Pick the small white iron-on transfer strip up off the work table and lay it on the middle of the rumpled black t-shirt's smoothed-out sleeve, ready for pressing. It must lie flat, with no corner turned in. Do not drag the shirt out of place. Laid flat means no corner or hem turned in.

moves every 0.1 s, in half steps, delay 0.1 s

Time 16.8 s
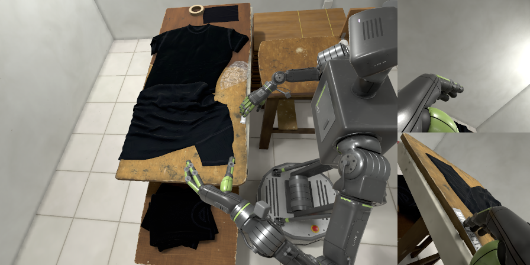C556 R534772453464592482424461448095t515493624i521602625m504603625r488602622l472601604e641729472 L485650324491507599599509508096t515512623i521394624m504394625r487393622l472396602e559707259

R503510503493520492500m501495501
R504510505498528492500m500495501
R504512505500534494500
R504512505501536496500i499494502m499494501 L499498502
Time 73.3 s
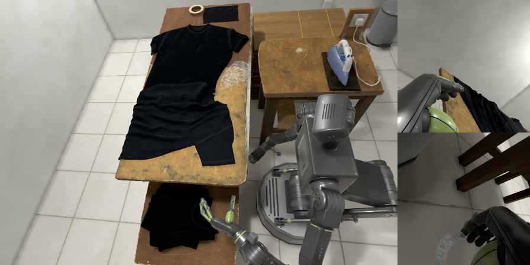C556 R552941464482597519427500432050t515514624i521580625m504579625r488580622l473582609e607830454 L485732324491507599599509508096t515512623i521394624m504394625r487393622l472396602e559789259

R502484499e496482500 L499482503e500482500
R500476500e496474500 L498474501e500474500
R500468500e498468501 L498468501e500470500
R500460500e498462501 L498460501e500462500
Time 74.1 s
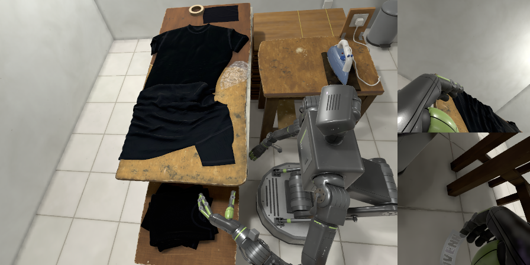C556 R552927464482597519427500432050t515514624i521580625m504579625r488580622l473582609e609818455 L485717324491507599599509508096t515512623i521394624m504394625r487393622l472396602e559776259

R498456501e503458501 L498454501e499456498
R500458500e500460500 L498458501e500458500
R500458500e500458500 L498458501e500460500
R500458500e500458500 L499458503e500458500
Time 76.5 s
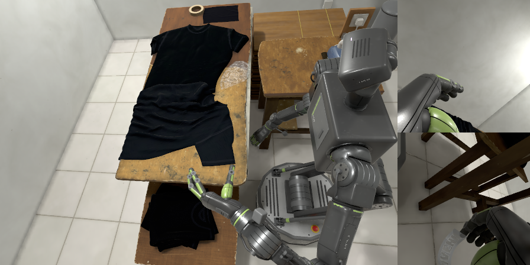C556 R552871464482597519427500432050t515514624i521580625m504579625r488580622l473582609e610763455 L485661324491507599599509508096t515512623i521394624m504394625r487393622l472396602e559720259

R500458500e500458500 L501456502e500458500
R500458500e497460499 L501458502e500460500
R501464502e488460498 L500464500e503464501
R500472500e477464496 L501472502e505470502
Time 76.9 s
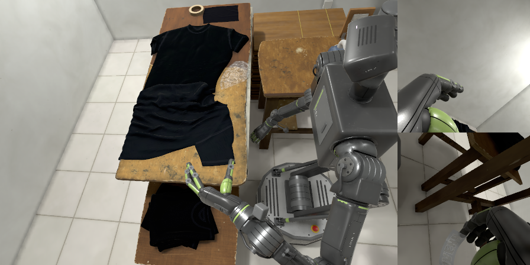C556 R552863464483597519427500432050t515514624i521580625m504579625r488580622l473582609e610753455 L485653324491507599599509508096t515512623i521394624m504394625r487393622l472396602e559711259

R500480500e483474496 L501478502e503480503
R500488500e497488497 L501486502
hold
hold
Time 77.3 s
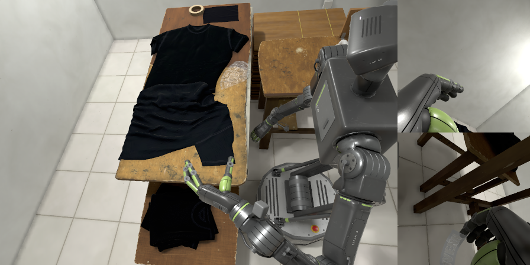C556 R552859464482597519427500432050t515514624i521580625m504579625r488580622l473582609e607748454 L484649324491507599599509508096t515512623i521394624m504394625r487393622l472396602e559707259

hold
hold
hold
hold
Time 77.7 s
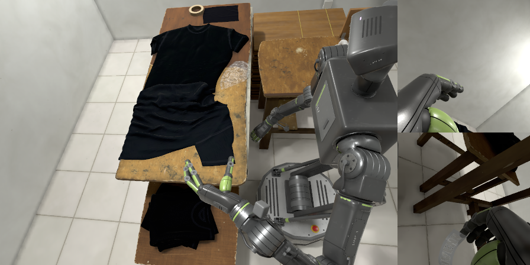C556 R552859464482597519427500432050t515514624i521580625m504579625r488580622l473582609e607748454 L485649324491507599599509508096t515512623i521394624m504394625r487393622l472396602e559706259

hold
hold
hold
hold
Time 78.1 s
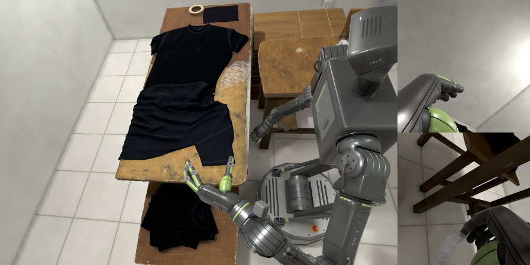C556 R552859464483597519427500432050t515514624i521580625m504579625r488580622l473582609e607748454 L485649324491507599599509508096t515512623i521394624m504394625r487393622l472396602e559706259

hold
hold
hold
hold
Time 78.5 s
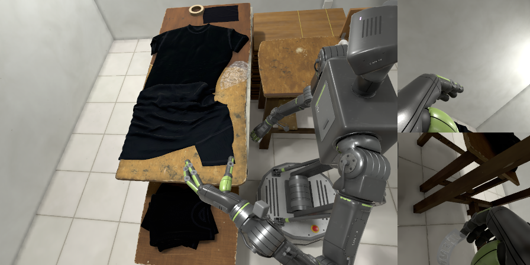C556 R552859464483597519427500432050t515514624i521580625m504579625r488580622l473582609e607748454 L485649324491507599599509508096t515512623i521394624m504394625r487393622l472396602e559706259

hold
hold
hold
hold
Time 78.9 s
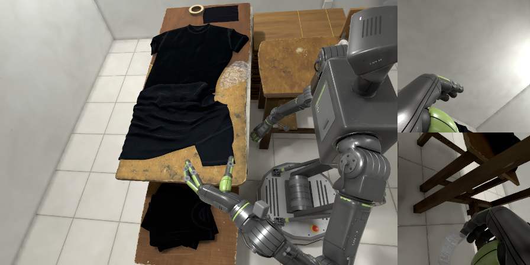C556 R552859464483597519427500432050t515514624i521580625m504579625r488580622l473582609e607748454 L485649324491507599599509508096t515512623i521394624m504394625r487393622l472396602e559706259

hold
hold
R504490500
R507482502497500499500
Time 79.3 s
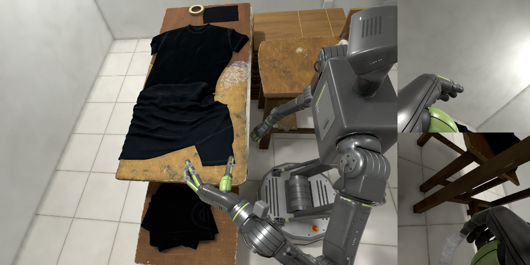C556 R552859464482597519427500432050t515514624i521580625m504579625r488580622l473582609e607748454 L485649324491507599599509508096t515512623i521394624m504394625r487393622l472396602e559706259

R511472500496500500500 L503498501
R511462500496502501500
R515450500496502501500
R515440500494502500500
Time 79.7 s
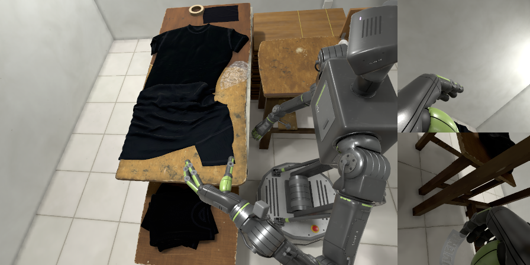C556 R554852464483597517426499433050t515514624i521580625m504579625r488580622l473582609e616746457 L485649324491507599599509508096t515512623i521394624m504394625r487393622l472396602e559706259

R515432500494502500500
R515424500494502500500
R515420500492502501500e554448554
R513418499492502501500e545446555
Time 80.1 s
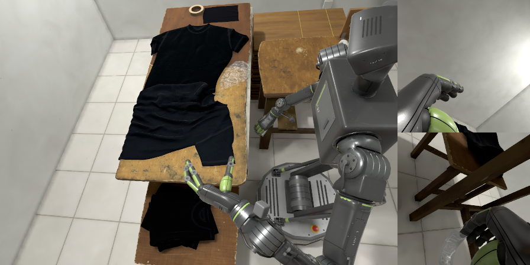C556 R558835464483598512425495434050t515514624i521580625m504579625r488580622l473582609e633735469 L485649324491507599599509508096t515512623i521394624m504394625r487393622l472396602e559706259

R509418501492502501500
R508418503492502501500
R508418503492502501500
R506418504494502500500
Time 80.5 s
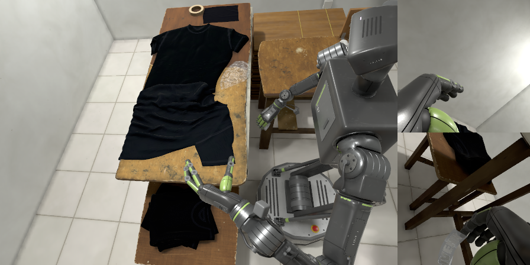C556 R560820464483598508424492435050t515514624i521580625m504579625r488580622l473582609e639726477 L485649324491507599599509508096t515512623i521394624m504394625r487393622l472396602e559706259

R504418505494502500500
R504418505494502500500
R504418505493504498500
R502418506491504499500
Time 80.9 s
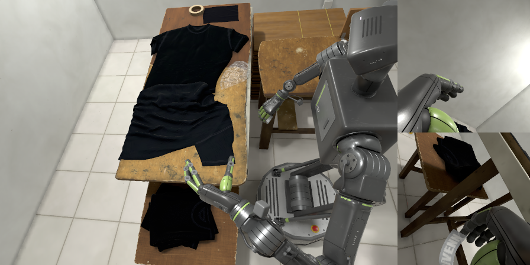C556 R561802465483598504423489437050t515514624i521580625m504579625r488580622l473582609e644713485 L485649324491507599599509508096t515512623i521394624m504394625r487393622l472396602e559706259

R502420506492502501500
R502420506492502501500e521452509
R500418506492502501500e532472487
R499418509494502500500e539490469
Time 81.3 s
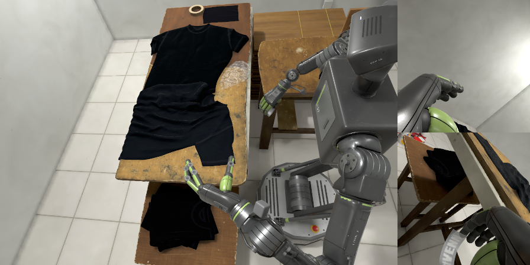C556 R561784465483599498421485440050t515514624i521580625m504579625r488580622l473582609e648701490 L485649325491507599599509508096t515512623i521394624m504394625r487393622l472396602e559706259

R500420511494502500500e539500463
R497420510496502500500e531508464
R491420506497502499500e520516469
R483422500e506526476
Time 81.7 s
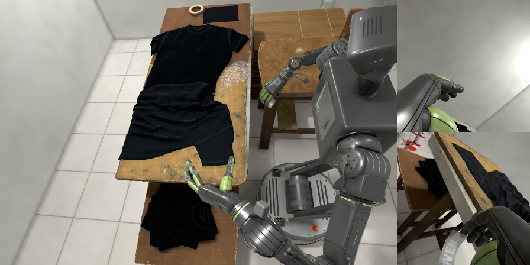C556 R561767467483598494421483442050t515514624i521580625m504579625r488580622l473582609e656700483 L485649324491507599599509508096t515512623i521394624m504394625r487393622l472396602e559706259

R467432492e485540489
R452444482e464552501
R441456472499502498500e448554514
R436468463499506498500e438542529
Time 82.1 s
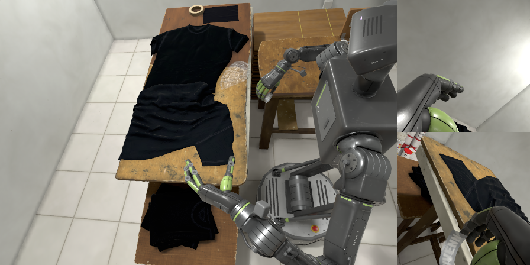C556 R553753464483598494420483442050t515514624i521580625m504579625r488580622l473582609e654708480 L485649324491507599599509508096t515512623i521394624m504394625r487393622l472396602e559706259

R434480457497512497500
R434488453496516495500
R435490450496518495500
R437492450497520497500
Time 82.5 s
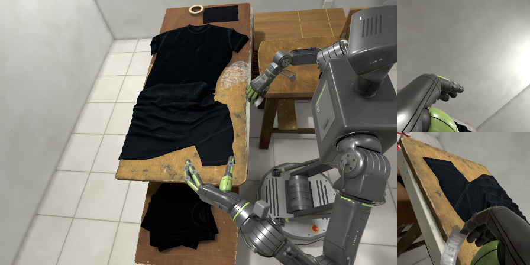C556 R538749455486599494415485450050t515514624i521580625m504579625r488580622l473582609e639716487 L485649324491507599599509508096t515512623i521394624m504394625r487393622l472396602e559706259

R438494447497520497500
R438496447496518495500
R440498446496518495500
R442500446496518495500
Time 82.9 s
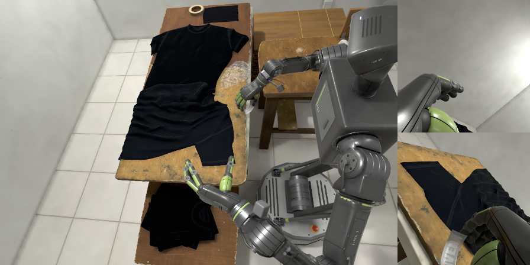C556 R523749442489599494407488465050t515514624i521580625m504579625r488580622l473582609e614729487 L485649324491507599599509508096t515512623i521394624m504394625r487393622l472396602e559706259

R441500444497518497500
R443498443497518497500
R445500442498518494500
R447500441498518494500
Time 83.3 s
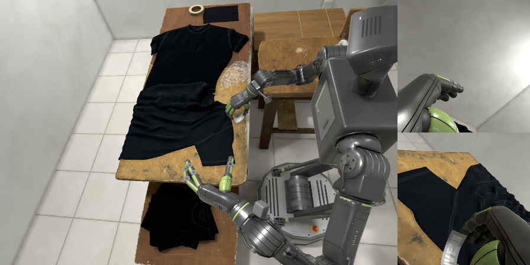C556 R512749431492599494403491476050t515514624i521580625m504579625r488580622l473582609e599737478 L485649324491507599599509508096t515512623i521394624m504394625r487393622l472396602e559706259

R449502441497518497500
R449502441497518497500
R450502438498518494500
R452502437498518494500
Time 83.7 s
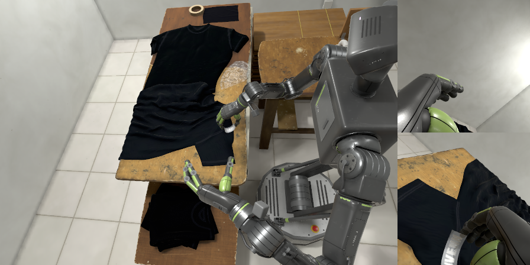C556 R500750418495600493401494490050t515514624i521580625m504579625r488580622l473582609e582742463 L484649324491507599599509508096t515512623i521394624m504394625r487393622l472396602e559706259

R453502437496518495500e441498437
R454502439497516497500e438486458
R460502443497516497500e438476479
R468502450497514497500e442472489
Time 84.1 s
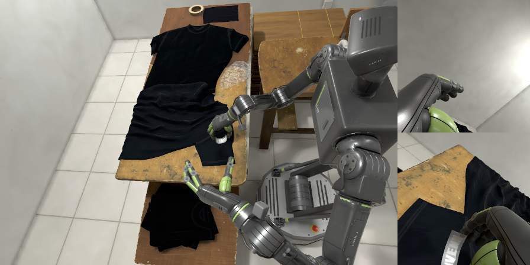C556 R490751404498600492400498503050t515514624i521580625m504579625r488580622l473582609e568742450 L484649324491507599599509508096t515512623i521394624m504394625r487393622l472396602e559706259

R473502459499512496500e451474489
R478502466499508498500e460476490
R485500474e472480494
R491498482498502501500e481486497
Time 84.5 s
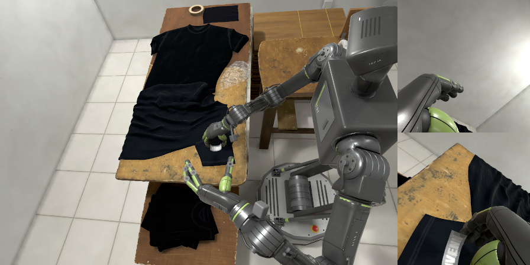C556 R484752395499600492401500511050t515514624i521580625m504579625r488580622l473582609e557736448 L484649324491507599599509508096t515512623i521394624m504394625r487393622l472396602e559706259

R497498493
hold
hold
hold
hold
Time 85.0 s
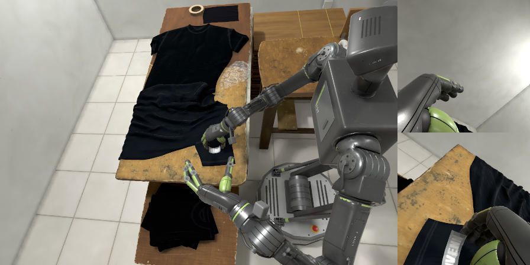C556 R483752393499600491401500512050t515514624i521580625m504579625r488580622l473582609e555734447 L485649324491507599599509508096t515512623i521394624m504394625r487393622l472396602e559706259

hold
hold
R503498503
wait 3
R503504503
R502510506
R503516507
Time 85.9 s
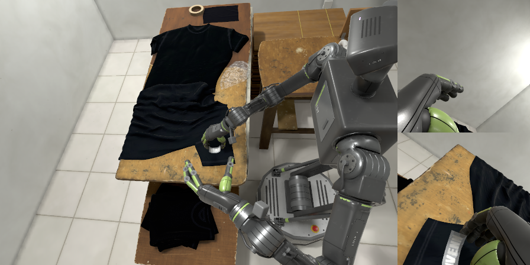C556 R483753393499600491401500511050t515514624i521580625m504579625r488580622l473582609e555735448 L484649324491507599599509508096t515512623i521394624m504394625r487393622l472396602e559706259

R503518507
R502516506
R502514506
R502510506
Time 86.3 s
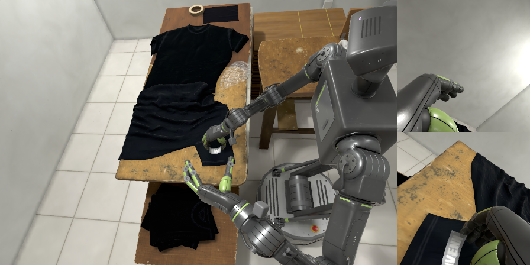C556 R483757394499600491401500511050t515514624i521580625m504579625r488580622l473582609e557736449 L485649324491507599599509508096t515512623i521394624m504394625r487393622l472396602e559706259

R502506506
R501502504
hold
hold
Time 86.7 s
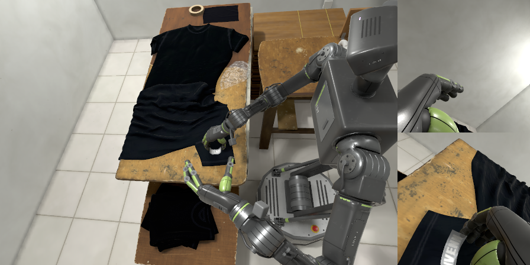C556 R483759395499600491401500511050t515514624i521580625m504579625r488580622l473582609e558736449 L484649324491507599599509508096t515512623i521394624m504394625r487393622l472396602e559706259

R503500501t500494500i500506500m500506500r500506500l500506500
R503502501t500486500i500513500m500514500r500513500l500510499
R503504501
Rt500492500l500505498
R503504501l500503499
